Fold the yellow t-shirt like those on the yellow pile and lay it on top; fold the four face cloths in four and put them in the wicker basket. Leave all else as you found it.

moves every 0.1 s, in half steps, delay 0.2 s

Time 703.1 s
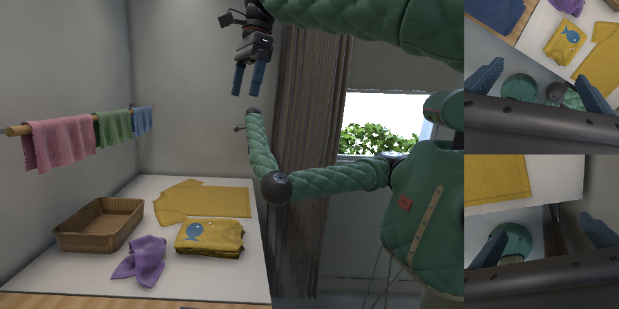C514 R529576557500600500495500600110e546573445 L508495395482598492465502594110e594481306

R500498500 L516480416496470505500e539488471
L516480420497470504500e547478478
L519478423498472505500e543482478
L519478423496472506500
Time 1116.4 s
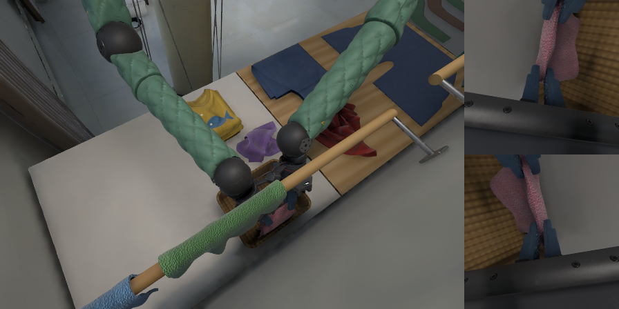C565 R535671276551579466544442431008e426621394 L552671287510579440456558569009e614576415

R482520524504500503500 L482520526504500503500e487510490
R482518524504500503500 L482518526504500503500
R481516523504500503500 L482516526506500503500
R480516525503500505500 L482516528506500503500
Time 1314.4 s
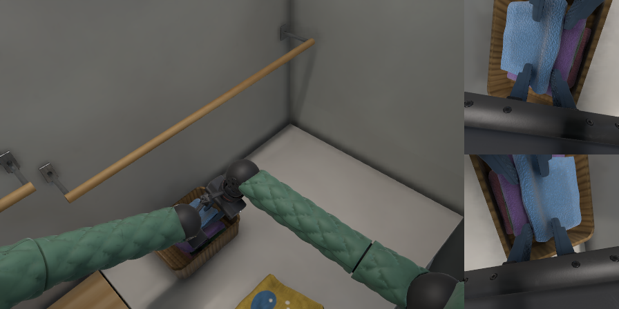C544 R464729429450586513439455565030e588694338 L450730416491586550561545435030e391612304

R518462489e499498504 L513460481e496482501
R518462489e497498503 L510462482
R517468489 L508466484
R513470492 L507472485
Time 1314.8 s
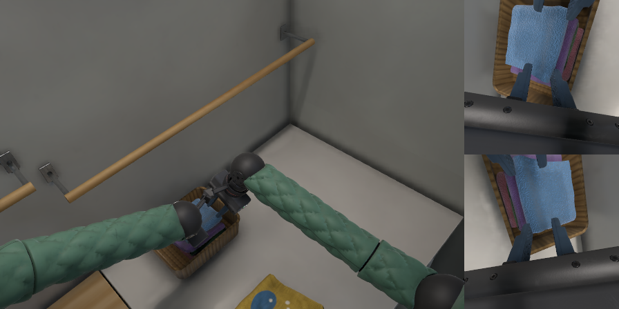C544 R468722427450586513439455565030e590696337 L452722412491586550561545435030e388608301

R508482494 L507482492
hold
hold
hold
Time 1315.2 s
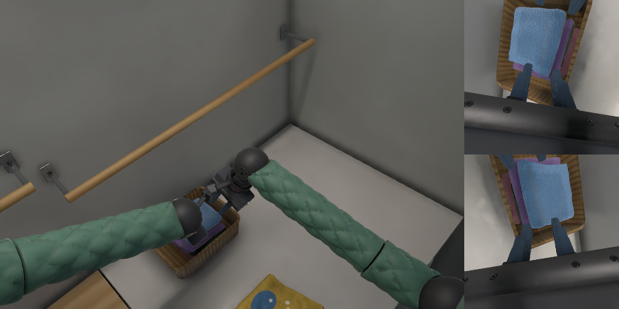C544 R470717426450586512439455565030e592696337 L453718410491586550561545435030e387606300

hold
hold
R505496498 L506496496
R507496498
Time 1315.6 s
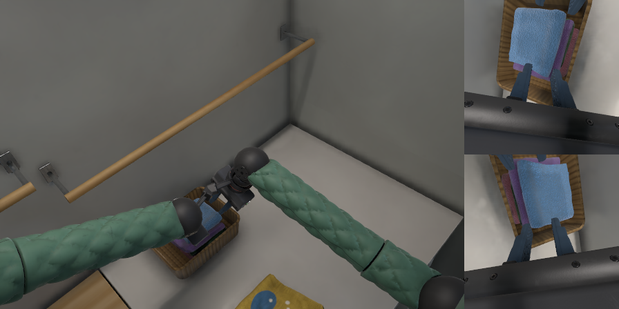C544 R470718426450586512439455565030e592696337 L453718410491586550561545435030e387606300

hold
hold
hold
R512488496503500499503 L507490492501498504503
R520480490504502499507 L510482484500498506508
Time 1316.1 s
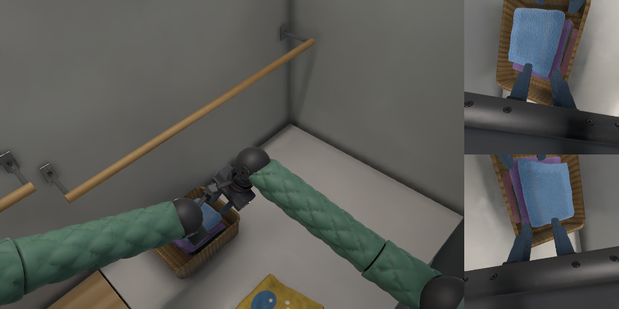C544 R470718426450586512439455565030e592696337 L453718410491586550561545435030e387606300

R528474486506504500500 L512474477500498506500
R530470485509504499506 L511470474500496506505
R534468486509502499500 L512468470499496508500
R538466488509504499505 L510468470497496508506
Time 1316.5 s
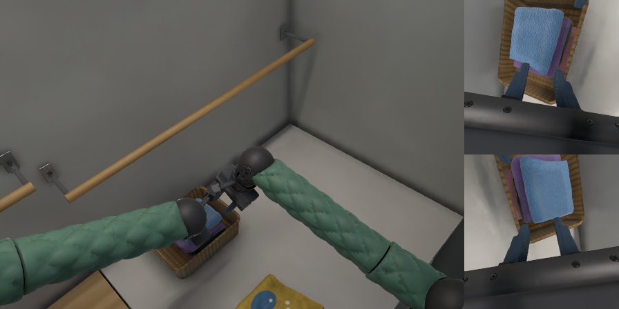C544 R473715425451586515439454565037e595698336 L455715408487586550561547436038e387605299

R540466488507504498500 L508468469497496508500e501486504
R542464489509504499507 L509464467499496510506
R545462492509504499500e522506499 L508462465499496510500
R546462490510504497505e520506498 L508462463499494510505
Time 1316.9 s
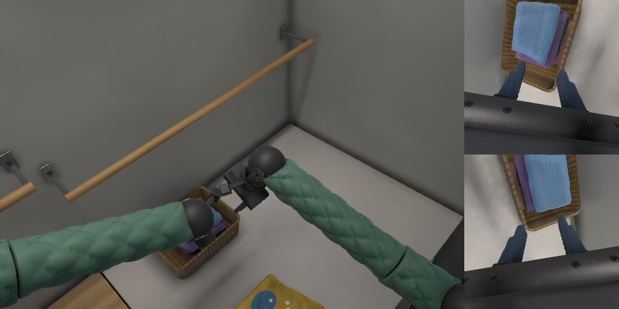C544 R480708422452585522441450563048e602700335 L456709402482585549560549437049e386603297

R547460493508504496500 L507460462497494509500
R546462495506504496505 L505462461496496507505
R547462497506504496500 L503462461496496507500
R547462499506504496504 L500464462496496505505
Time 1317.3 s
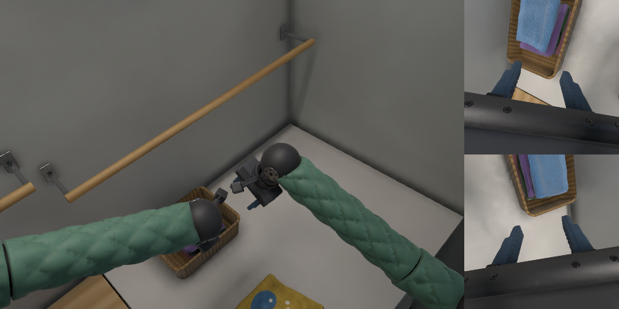C544 R489701421454584529441447562060e608702333 L457702395474584547559553438060e385600296

R548464502504504495500 L500464464496496505500e494482492
R547464503504504495505 L498464463494496504504
R547468505504504495500 L498466463494496504500
R544470507503504497503e513494513 L497468465496496505504
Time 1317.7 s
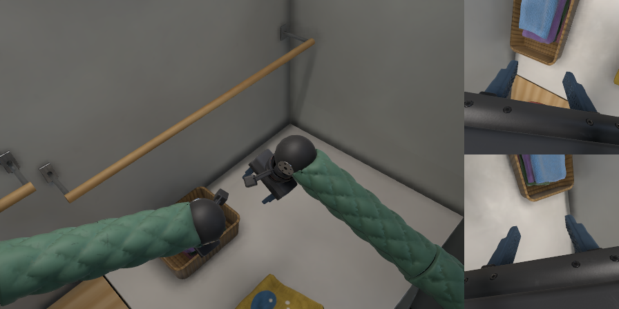C544 R499694421458585533442447561069e614702335 L457695387470585544558553438070e383597292

R542470508503504497500e509494511 L496470467496496505500
R538474507503502497503 L498474470
R533476507503502497500 L496476473497498503500
R528482505503502497500 L497480478497498503500
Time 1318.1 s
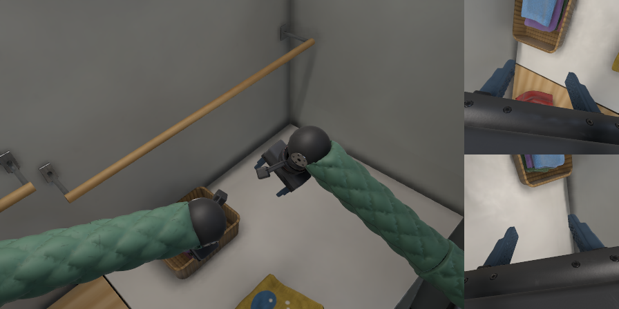C544 R508688422461585536442447562077e619702337 L456688380466585540558553438078e381594289

R518486504 L500486487
R508494501 L502494494499498502503
hold
L503498499500500500500
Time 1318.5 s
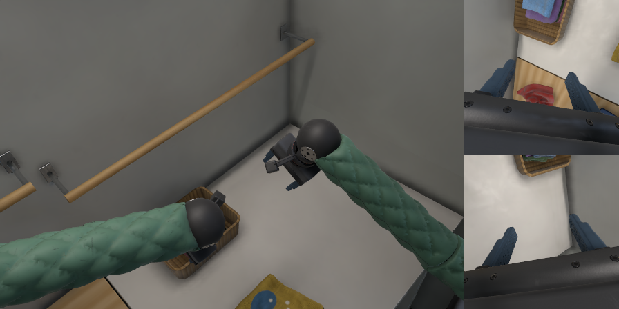C544 R513684424464585539441447561080e622701338 L455685376464585538558553438078e380592286

hold
hold
hold
hold
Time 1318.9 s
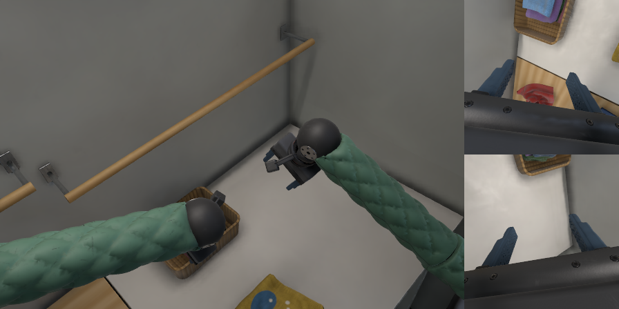C544 R513685424464585539441447561080e622701338 L455685376464585538559553438081e380592286

hold
hold
hold
hold
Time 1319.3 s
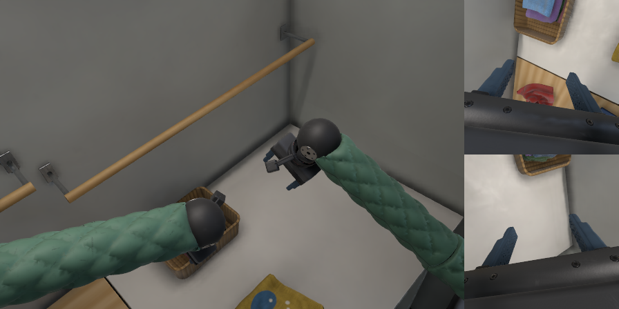C544 R513685424464585539441447561080e622701338 L455685376464585538558553438081e380592286

hold
hold
hold
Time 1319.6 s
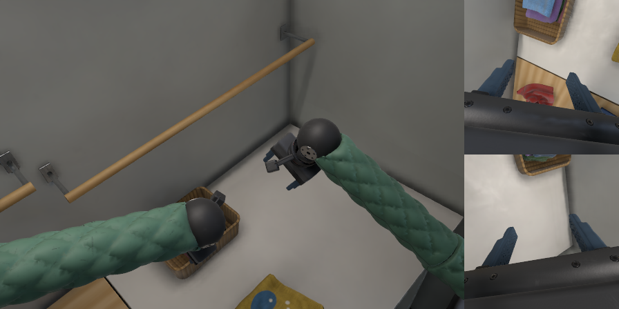C544 R513685424464585539441447561080e622701338 L455685376464585538558553438081e380592286

hold
hold
hold
hold
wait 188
done
